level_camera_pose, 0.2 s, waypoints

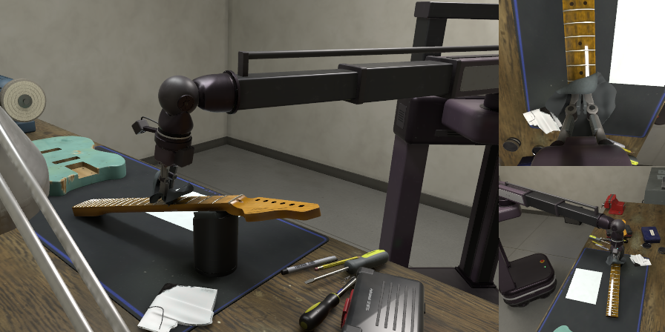R -155 350 820, -17 98 11, 54 0 84, 2. Camera 484, 1 34 94, 100 -3 0
R461587455483598511554500584002

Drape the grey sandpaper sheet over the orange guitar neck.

R461588455483598511554500584004
